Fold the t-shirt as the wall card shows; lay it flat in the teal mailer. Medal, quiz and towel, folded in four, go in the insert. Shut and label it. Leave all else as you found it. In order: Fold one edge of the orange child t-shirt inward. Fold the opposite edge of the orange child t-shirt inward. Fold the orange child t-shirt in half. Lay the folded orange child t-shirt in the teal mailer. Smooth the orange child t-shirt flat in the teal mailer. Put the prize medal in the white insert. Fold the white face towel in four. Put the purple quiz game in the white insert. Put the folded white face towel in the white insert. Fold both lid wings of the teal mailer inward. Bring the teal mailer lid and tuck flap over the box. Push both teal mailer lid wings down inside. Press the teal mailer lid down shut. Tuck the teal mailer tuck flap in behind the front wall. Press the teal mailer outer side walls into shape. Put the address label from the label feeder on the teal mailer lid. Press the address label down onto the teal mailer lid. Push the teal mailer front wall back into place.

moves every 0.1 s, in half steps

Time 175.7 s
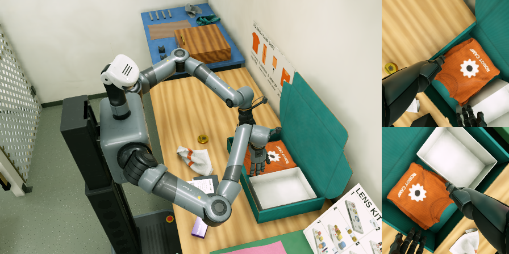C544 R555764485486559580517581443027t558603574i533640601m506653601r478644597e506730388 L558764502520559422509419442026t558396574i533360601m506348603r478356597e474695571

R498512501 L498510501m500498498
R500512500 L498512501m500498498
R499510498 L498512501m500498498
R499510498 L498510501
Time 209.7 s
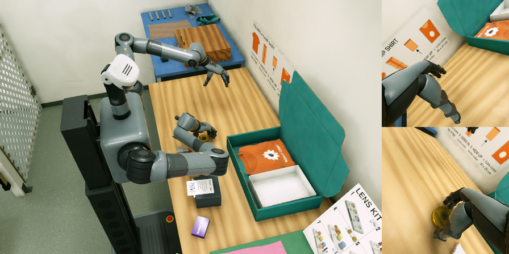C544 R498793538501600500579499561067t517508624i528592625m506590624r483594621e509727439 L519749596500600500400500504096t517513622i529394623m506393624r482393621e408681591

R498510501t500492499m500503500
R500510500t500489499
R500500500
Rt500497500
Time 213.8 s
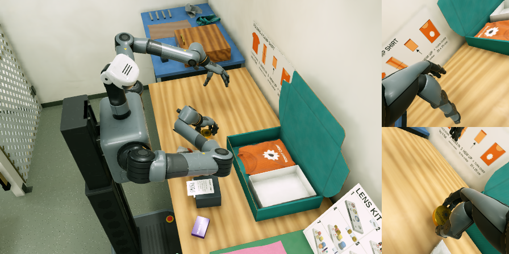C544 R502778533500600500582500557051t517514623i527582625m506582624r485576621e513721433 L519749596500600500400500504096t517513622i529394623m506393624r482393621e408681591

R543446447498508501500
R552452441498508501500
R556460438500510500500
R555474439500510500500
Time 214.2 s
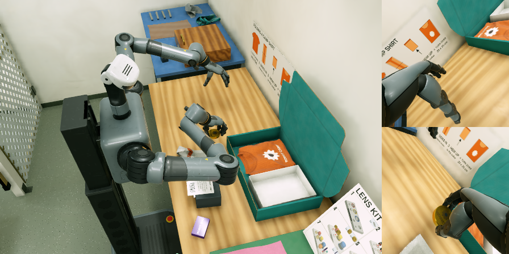C544 R513768520500600500586500551051t517514623i527582625m506582624r485576621e516716419 L519749596500600500400500504096t517513622i529394623m506393624r482393621e408681591

R556486441500508500500
R557492442500508500500e498482435
R557494442498508501500
R559494441497508500500
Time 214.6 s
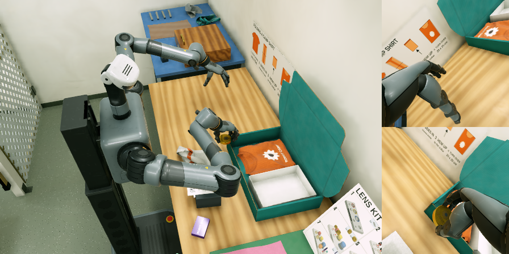C544 R525765508499600500589500546051t517514623i527582625m506582624r485576621e516713405 L519749596500600500400500504096t517513622i529394623m506393624r482393621e408681591

R560494440499508498500
R562494439500510500500
R565496439500508500500
R566498441500508500500e484484450
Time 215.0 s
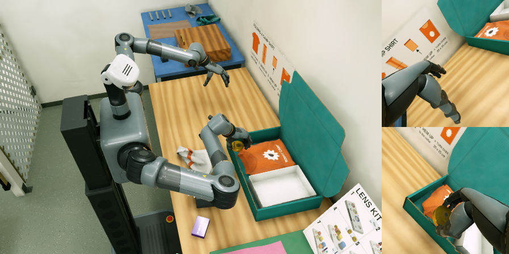C544 R539764494500600500592500540051t517514623i527582625m506582624r485576621e513711392 L519749596500600500400500504096t517513622i529394623m506393624r482393621e408681591

R567496443500508500500e486482459
R566496444499508498500e485482462
R567498445499508498500
R567498450500510500500
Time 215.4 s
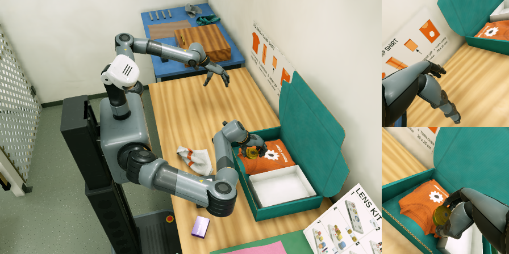C544 R554764482500600500594500534051t517514623i527582625m506582624r485576621e510707384 L519749596500600500400500504096t517513622i529394623m506393624r482393621e408681591

R569498451500510500500
R571502452500510500500
R577508453500510500500
R582518454500510500500
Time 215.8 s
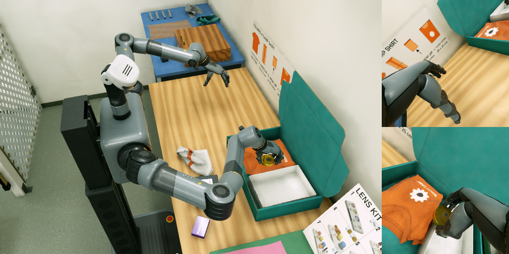C544 R570765472499600500596501527051t517514623i527582625m506582624r485576621e509707382 L519749596500600500400500504096t517513622i529394623m506393624r482393621e408681591

R585526457500510497500e504506509
R575532464500510497500
R562538470499508498500
R540548484
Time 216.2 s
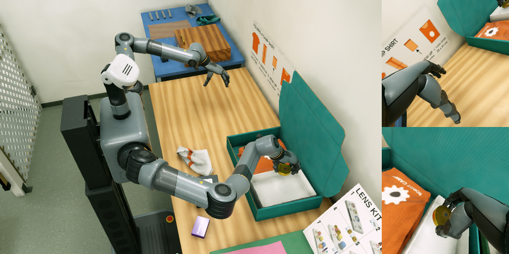C544 R587772464499600500598501520051t517514623i527582625m506582624r485576621e510710385 L519749596500600500400500504096t517513622i529394623m506393624r482393621e408681591

R521556495
R509564499
R504564499
R502552499
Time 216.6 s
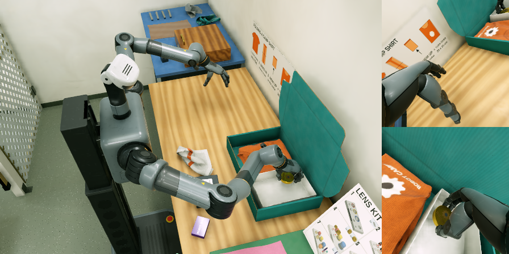C544 R590784463499600500598501520051t517514623i527582625m506582624r485576621e510717388 L519749596500600500400500504096t517513622i529394623m506393624r482393621e408681591

R500534500
R498514501
hold
R500498500
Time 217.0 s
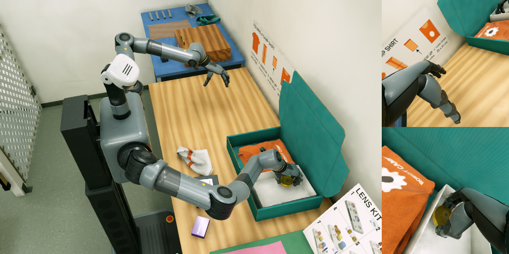C544 R590790463500600500598500520051t517514623i527582625m506582624r485576621e510719389 L519749596500600500400500504096t517513622i529394623m506393624r482393621e408681591

hold
hold
R500500500
R500502500e504492502
R500504500e501498502
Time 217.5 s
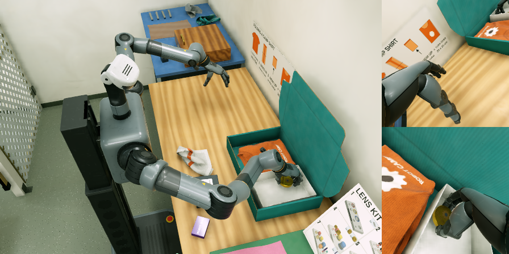C544 R590791463500600500598500520051t517514623i527582625m506582624r485576621e510719389 L519749596500600500400500504096t517513622i529394623m506393624r482393621e408681591

R500504500e501500502
R500508500e498504501
R500510500e498506501
R498510501
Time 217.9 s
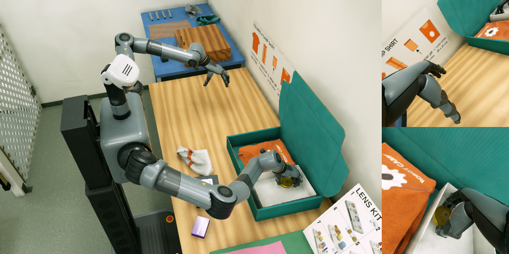C544 R591792463500600500598500520051t517514623i527582625m506582624r485576621e510720390 L519749596500600500400500504096t517513622i529394623m506393624r482393621e408681591

R498510501502500499500
R499498498500500500500
R499498498
hold
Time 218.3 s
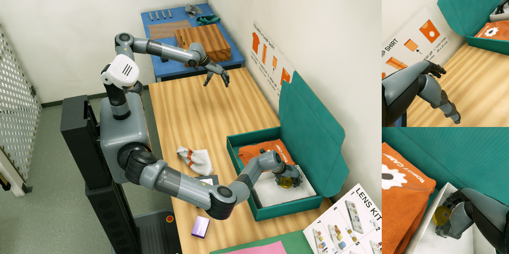C544 R590792463500600500598500520051t517514623i527582625m506582624r485576621e510720390 L519749596500600500400500504096t517513622i529394623m506393624r482393621e408681591

hold
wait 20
Rt501518498
hold
hold
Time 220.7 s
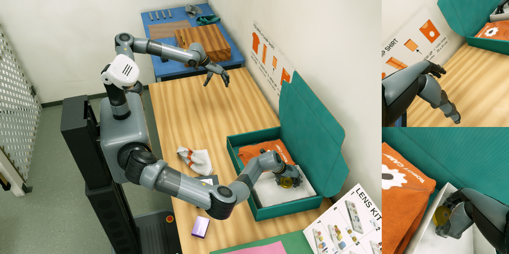C544 R590792463500600500598500520051t516514624i527582625m506582624r485576621e510720390 L519749596500600500400500504096t517513622i529394623m506393624r482393621e408681591

R506498501
R512498504
R515498504
R512498504502500499500t501514498i500491499m500495499
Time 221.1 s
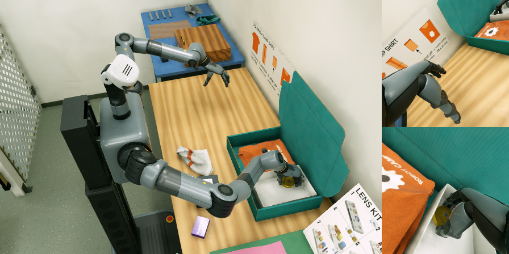C544 R593792463500600500598500520051t516514624i527582625m506582624r485576621e511720391 L519749596500600500400500504096t517513622i529394623m506393624r482393621e408681591

R507498503t500505500i500497500m500498500
Rt500499500i500501500m500501500r500501500
Rt500499500i500501500m500501500r500502500
Rt500499500i500502500m500502500r500503500
Rt500498500i500502500m500503500r500503500
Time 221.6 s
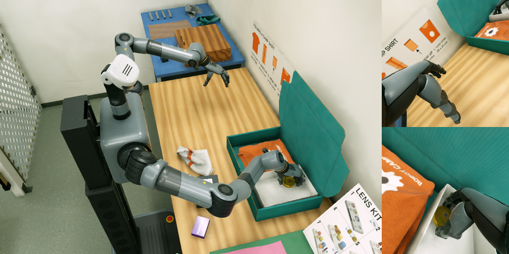C544 R593792464500600501598500520057t516511624i527584625m506584625r485578621e511720392 L519749596500600500400500504096t517513622i529394623m506393624r482393621e408681591

Rt500497500i500503500m500503500r500503500
Rt500497500m500503500r500503500
Ri500501500m500503500
Rm500503500
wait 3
R500488497
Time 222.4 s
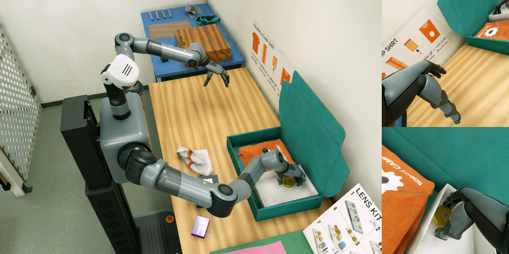C544 R593792464500600500598500520062t516509624i527586625m506588625r484581621e511720392 L519749596500600500400500504096t517513622i529394623m506393624r482393621e408681591

R500474497
R499454498500500503500t501499500m500499500r500501500
R494436499t501501500i500498500m500497500r500503500
R487420502498498501500t501503500i500499500m500499500
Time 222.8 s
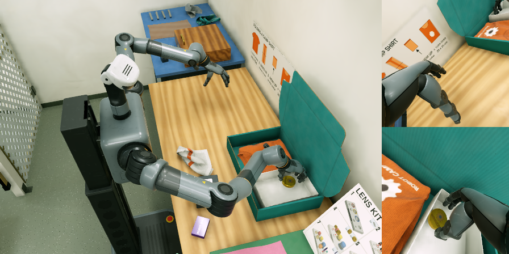C544 R593785463499600500598501520062t516508624i527586625m506588625r484582621e511716389 L519749596500600500400500504096t517513622i529394623m506393624r482393621e408681591

R477412506500496500500t501510500i500495500m500498500r500499500e499450478
R469422508500494500500t500502500i500497500m500495500r500499500
R464438511500494500500t500506500i500496500m500496500r500497500
R457454518500492500500t500498500m500498500
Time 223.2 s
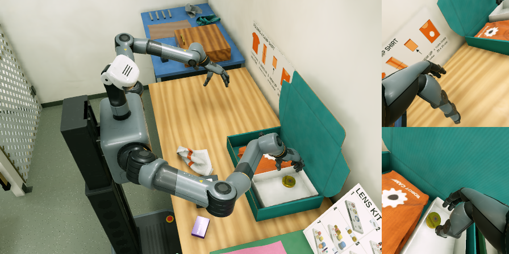C544 R586766465500600500597500524052t517514624i527582625m506583625r484582621e510707384 L519749596500600500400500504096t517513622i529394623m506393624r482393621e408681591

R449464524500492503500t500499500i500499500r500498500
R440472533500492503500t500504500i500497500m500498500
R433474537500492500500t500501500i500498500r500498500
R425478546500490500500t500502500i500498500m500499500
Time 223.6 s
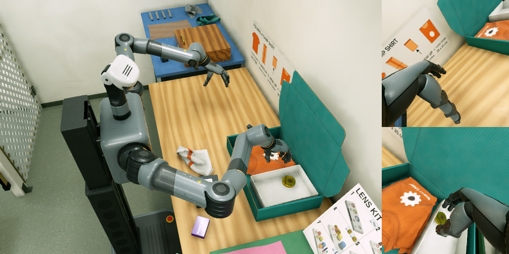C544 R574759472500600500596500530048t517516624i526579625m506582625r484580621e509704382 L519749596500600500400500504096t517513622i529394623m506393624r482393621e408681591

R418482551500490500500t500508499i500495500m500497500r500498500
R423488550501490502500t500499500i500499500m500499500e508492511
R430494547500492503500t500498500m500497500
R448496534498494501500
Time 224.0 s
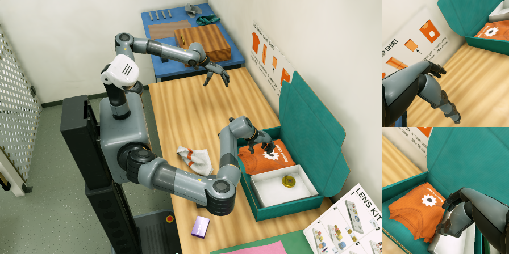C544 R557756482500600500593500536045t517517624i526577625m506580625r485578621e510703384 L519749596500600500400500504096t517513622i529394623m506393624r482393621e408681591

R466500521500496500500
R483500510
hold
hold
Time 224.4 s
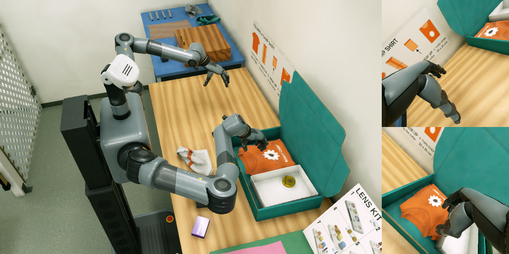C544 R552756485500600500593500538045t517516624i526577625m506578625r485578621e511704385 L519749596500600500400500504096t517513622i529394623m506393624r482393621e408681591

hold
hold
hold
R500500500
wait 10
B494500500
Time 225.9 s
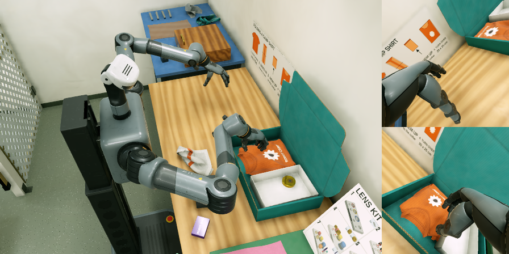C544 R552756485500600500593500538045t517516624i526577625m506578625r485578621e511704385 L519749596500600500400500504096t517513622i529394623m506393624r482393621e408681591

B480500501
R494496499500498500500 B465500501
B453500501
B447500502
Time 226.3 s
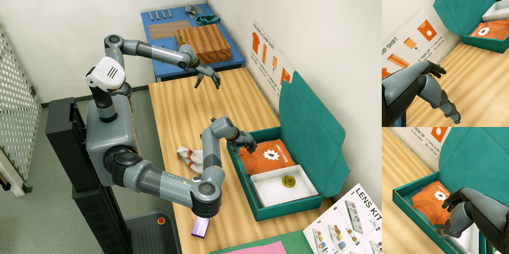C544 R536756482499600500592501539045t517516624i526577625m506578625r485578621e498704382 L503749593500600500400500504096t517513622i529394623m506393624r482393621e395681588

B445500502
B449500502
B459500501
R506504501 B472500501
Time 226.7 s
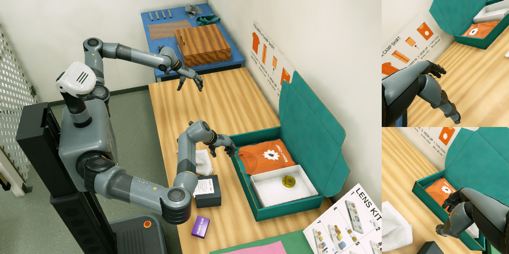C544 R515756478500600500592500539045t517516624i526577625m506578625r485578621e476704378 L482748588500600500400501503096t517513622i529394623m506393624r482393621e372681583

B488500501
hold
hold
R506504501
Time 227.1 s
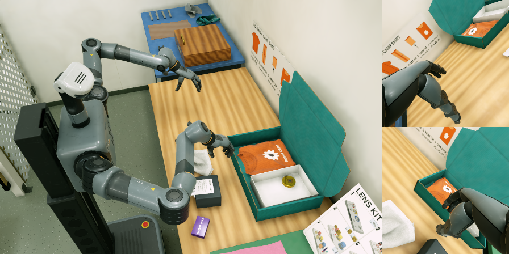C544 R515757478499600500592501539045t517516624i526577625m506578625r485578621e474704377 L482749588500600500400500503096t517513622i529394623m506393624r482393621e369681583

hold
hold
hold
L505502489m500501500r500501500
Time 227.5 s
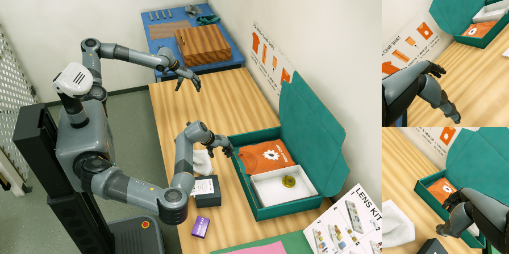C544 R514756478500600500592500539045t517516624i526577625m506578625r485578621e474704377 L481749588500600500400500503096t517513622i529394623m506393624r482393621e369681583

R503500498 L507502475500498500500t500498501i500502501m500503500r500503500
R501496494 L509502457500496500500r500503500
R500494493500498500500 L509502440500496500500t500496501i499505501m500503500r500503500
R500494490500496500500 L512506428500496500500t500497501i500504501m500501500r500504500
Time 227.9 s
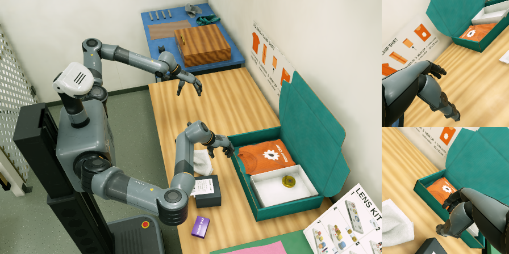C544 R515755476499600500592501540045t517516624i526577625m506578625r485578621e473703376 L483749578500600500400500501095t517509623i529398624m506396624r482397621e370681583

R504494488500496500500 L516512422500494500500t500490502i499507501m500503500r501506500
R505494487500496500500 L516516422500494500500t500496500i500504500m500505500
R504494485502494499500 L514516426500494500500t500496500i500505500m500505500r500505500
R502496482500494500500 L514518426500494500500t500498499m500505500r500504500
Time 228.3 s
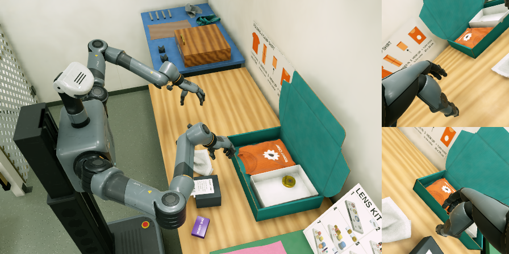C544 R516754473500600500590500544045t517516624i526577625m506578625r485578621e472702373 L487753561500600500400500496084t517503624i528405625m506401624r483403621e376684584

R502496482500494500500 L512520428500494500500t500496500i500505500m500505500r501506500
R503496480500492500500 L514522429500494500500t500496500m500505500
R505496479500492500500 L513524432500494500500t500495500i500505500m500505500r501506500
R504496478500492500500 L511526433500494500500t500495500i500504500m500505500
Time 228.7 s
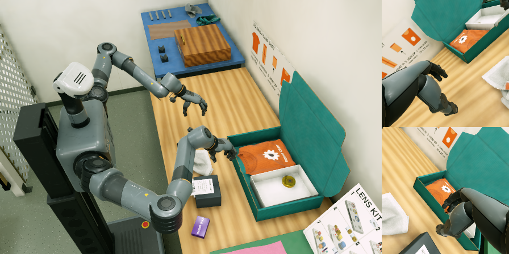C544 R516753469500600500587500549045t517516624i526577625m506578625r485578621e469701369 L489758545500600500400500491072t517497624i528410625m506407624r484410621e385689586

R504498478500492500500 L511528433500494500500t500495500i500505500m500505500r501505500e550524501
R504498478500492500500 L511528436500494500500t499495500i500505500m500505500r500505500
R503500476500490500500 L512530438502494499500t499496500i500505500m500505500r500505500
R503500473500490500500 L512536440500492500500t500496500i500505500m500505500r500505500
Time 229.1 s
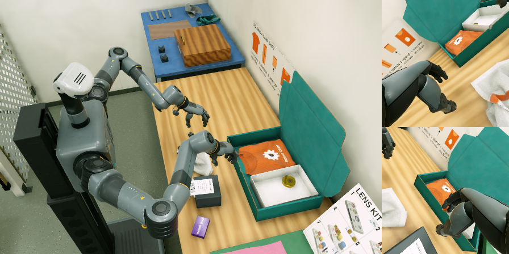C544 R517753464500600500584500554045t517516624i526577625m506578625r485578621e466700364 L492764533500600500401500487062t517492624i527415625m506413624r484415621e397696585

R502500469500488500500 L510540441499492498500t500494500i500505500m500507500r500505500
R500500466500486500500 L510548444500494500500t500496500i500505500m500505500r500505500
R499500464500486500500 L509552447500494500500t500494500i500505500m500506500r500505500
R500498466500488500500 L508552453500494500500t500496500i500505500m500505500r500505500
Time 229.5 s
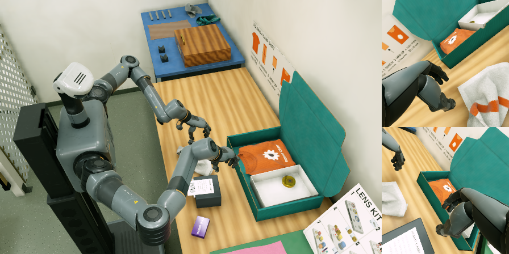C544 R517753456500600500578500563045t517516624i526577625m506578625r485578621e461698359 L494775519500600500402500481048t517486624i526422625m506421624r485422621e409706582

R501498470500488500500 L505546462500494500500t500496500i500505500m500505500r500505500
R499500478500492500500 L503532473t500496500i500505500m500505500r500505500
R498500487500494500500 L503520483t500496500m500504500
R498500494 L501510492t500496500m500503500
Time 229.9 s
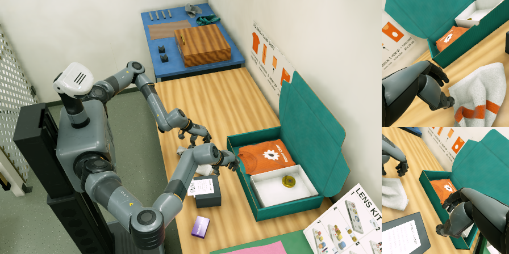C544 R517753452501600500574499568045t517516624i526577625m506578625r485578621e457696355 L495782513500600500402500479037t517481624i526428625m506427624r485428621e415713579

Lt500495499i500504499
Lt501489498i499506499m500503499
Lt500499500i500499500m500500501
Lm500499501
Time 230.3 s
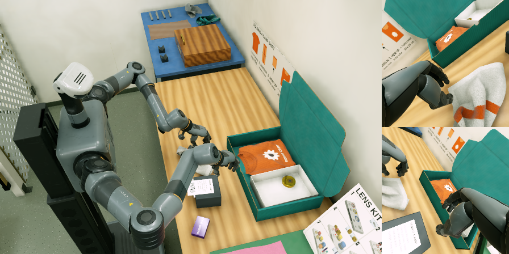C544 R517753452501600500574500568045t517516624i526577625m506578625r485578621e457696355 L495782513500600500402500479030t517475623i526430624m506428625r485428621e415714579

hold
L501510502500498500500e505500497
L503530505t500501500e503506498
L507544507
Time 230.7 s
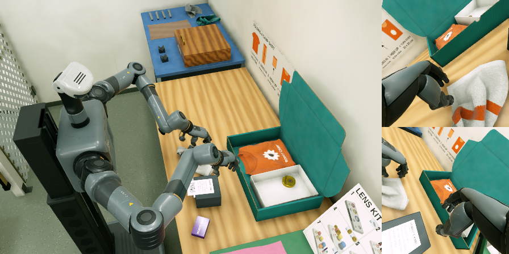C544 R517753452501600500574500568045t517516624i526577625m506578625r485578621e457696355 L496786514500600500402500478034t517478623i526428624m506428625r485428621e416714578

L509546506
L505536504
L503516500
hold
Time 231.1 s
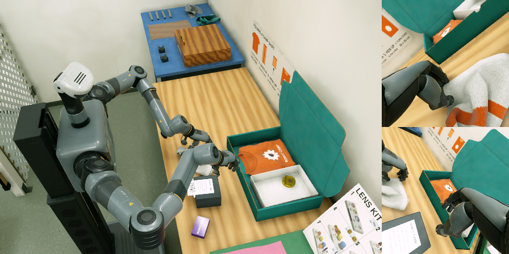C544 R517753452501600500574500568045t517516624i526577625m506578625r485578621e457696355 L497792515500600500402500478034t517478623i526428624m506428625r485428621e416718577

hold
L498500501
L498502501
L500504500
L500506500
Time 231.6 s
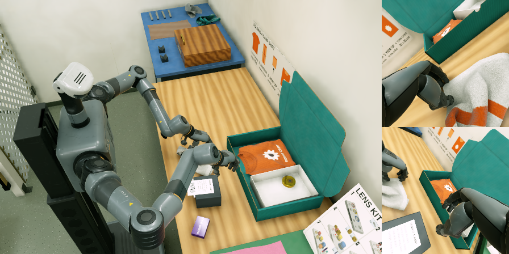C544 R517753452501600500574500568045t517516624i526577625m506578625r485578621e457696355 L497793515500600500402500478034t517478623i526428624m506428625r485428621e416718577

L500506500
L500506500
L500506500
L500506500
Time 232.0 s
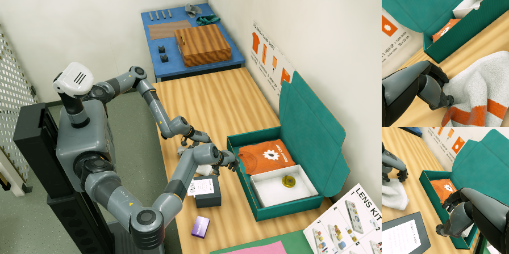C544 R517753452501600500574500568045t517516624i526577625m506578625r485578621e457696355 L497794515500600500402500478034t517478623i526428624m506428625r485428621e416719577

L500508500
L500508500m500500499
hold
L500508500500500500500
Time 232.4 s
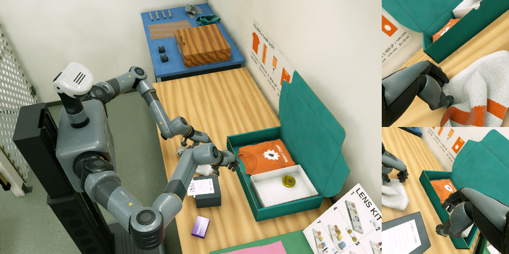C544 R517753452501600500574500568045t517516624i526577625m506578625r485578621e457696355 L497795515500600500402500478034t517479623i526429624m506428624r485428621e416720577

hold
hold
Li500499501m500500501
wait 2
Li500498500
L497508500t500498500i500502500m500501500r500504500
Lt501493499i500504499m500502499r501507500
